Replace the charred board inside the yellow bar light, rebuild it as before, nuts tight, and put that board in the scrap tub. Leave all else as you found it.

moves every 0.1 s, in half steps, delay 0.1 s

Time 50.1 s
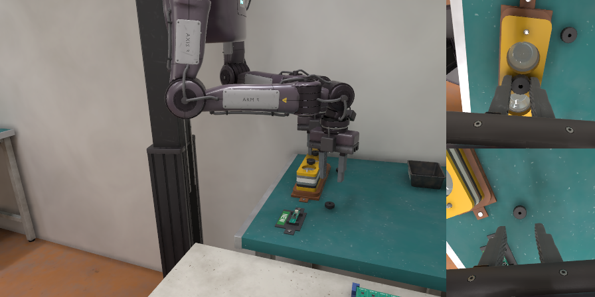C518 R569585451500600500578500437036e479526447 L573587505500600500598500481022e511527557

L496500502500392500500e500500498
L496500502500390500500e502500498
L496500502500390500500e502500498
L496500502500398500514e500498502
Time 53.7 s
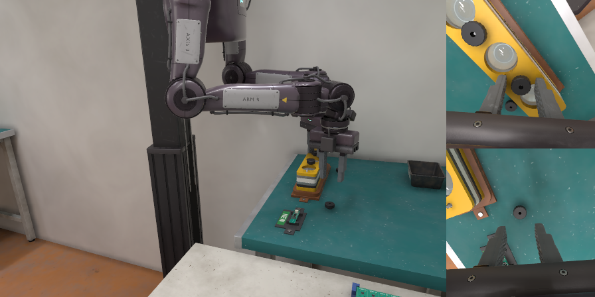C518 R569586451500600500578500437036e479526447 L572587505500600500482500598036e513527559

L498498502500610500500e500500498
L498498500500610500500e502498498
L498500500500610500500e502500498
L498500500500604500479e504500498
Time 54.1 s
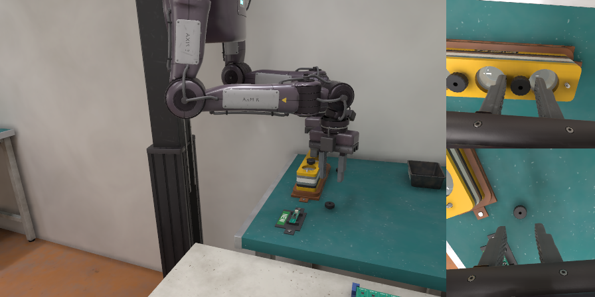C518 R569585451500600500578500437036e479526447 L572587505500600500562500579036e513527559

L498498502500564500500
L498498500500520500500
hold
L498500500
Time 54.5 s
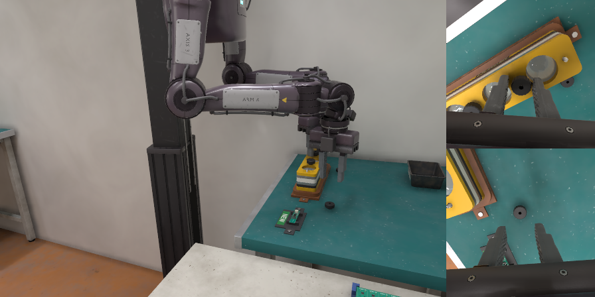C518 R569585451500600500578500437036e479526447 L572587505500600500587500549024e514527559

hold
hold
hold
L498500500500454500500
L498500500500406500500
